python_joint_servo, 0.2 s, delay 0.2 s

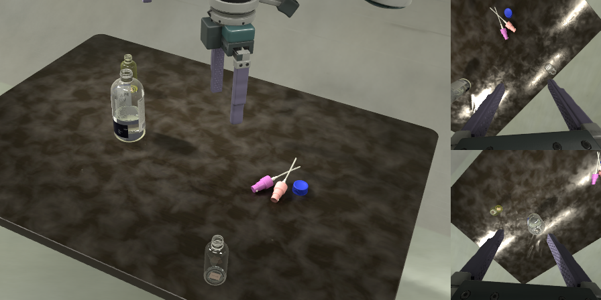R joints 93 3 -76 75 -91 105 -107, 349 12 325, 0 0 -100, 0 100 0, 80. L joints 95 80 -87 97 92 -98 17, 304 391 290, 0 0 -100, 0 100 0, 80. Torso joints 609. Camera 570 1047 749, -30 -73 -62, -94 34 6
right.servo_j([1.617, 0.044, -1.319, 1.307, -1.592, 1.828, -1.876])
right.gripper.move(0.080)
left.servo_j([1.654, 1.397, -1.510, 1.690, 1.602, -1.710, 0.296])
left.gripper.move(0.080)
torso.move(0.609)

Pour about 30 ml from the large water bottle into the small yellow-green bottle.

right.servo_j([1.620, 0.042, -1.314, 1.305, -1.594, 1.820, -1.875])
left.servo_j([1.631, 1.405, -1.516, 1.719, 1.625, -1.670, 0.372])
